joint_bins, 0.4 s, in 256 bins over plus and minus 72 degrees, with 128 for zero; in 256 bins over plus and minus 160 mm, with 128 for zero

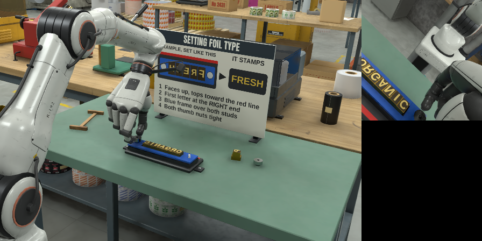R joints 1 34 74 -53 138 125, 566 -27 37, 1 2 -100, -100 -2 -1, 14, tips 24 42 154, 25 91 156, 9 63 96, -14 59 84, -31 58 76. Torso joints 413. Base. Camera -450 -521 553, 88 31 -37, 35 -94 4

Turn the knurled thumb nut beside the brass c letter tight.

113 111 154 114 89 92 24 128 128 128 128 128 128 128 127 132 127 128 130 129 127 132 128 128 128 128
